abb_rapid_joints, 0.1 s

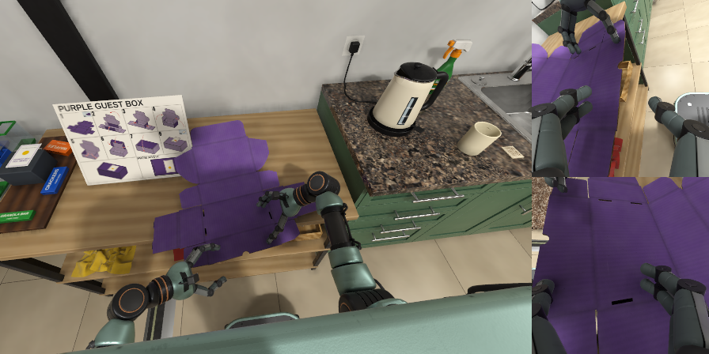R joints 6 -4 88 41 -88 -3, 469 -44 842, 7 71 -70, 99 2 12, 109, tips 0 -92 134, 12 34 147, -12 35 147. L joints -35 11 116 64 -56 -18, 322 110 846, 42 -72 -56, -88 -18 -44, 75, tips 0 46 145, 12 -45 147, -12 -46 146. Torso joints 780. Base. Head -7 54. Camera 123 -8 1532, 58 -7 -81, -12 -99 0
T_ROB_R: MoveAbsJ [6.3,-4.2,87.6,41.0,-88.4,-2.8], vmax, fine, tool0;
T_ROB_R: g_MoveTo 109.4;
T_ROB_R: Set_thumb [0.0,-92.1,134.2];
T_ROB_R: Set_index [11.5,34.2,147.0];
T_ROB_R: Set_middle [-11.5,34.6,147.0];
T_ROB_L: MoveAbsJ [-34.7,10.9,116.4,63.9,-55.8,-18.1], vmax, fine, tool0;
T_ROB_L: g_MoveTo 74.8;
T_ROB_L: Set_thumb [0.0,46.4,145.5];
T_ROB_L: Set_index [11.5,-45.4,146.6];
T_ROB_L: Set_middle [-11.5,-45.5,146.2];
Set_torso [779.9];
Set_base [0.0,0.0,0.0];
Set_head [-7.0,54.0];

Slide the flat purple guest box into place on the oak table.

T_ROB_R: MoveAbsJ [7.3,-6.1,86.1,37.4,-87.1,-3.3], vmax, fine, tool0;
T_ROB_R: g_MoveTo 73.0;
T_ROB_R: Set_thumb [0.0,-54.1,148.1];
T_ROB_R: Set_index [11.5,29.2,145.0];
T_ROB_R: Set_middle [-11.5,29.6,145.0];
T_ROB_L: MoveAbsJ [-36.0,2.0,114.4,55.6,-56.1,-32.3], vmax, fine, tool0;
T_ROB_L: g_MoveTo 74.9;
T_ROB_L: Set_thumb [0.0,46.7,145.4];
T_ROB_L: Set_index [11.5,-45.0,146.6];
T_ROB_L: Set_middle [-11.5,-45.9,146.2];
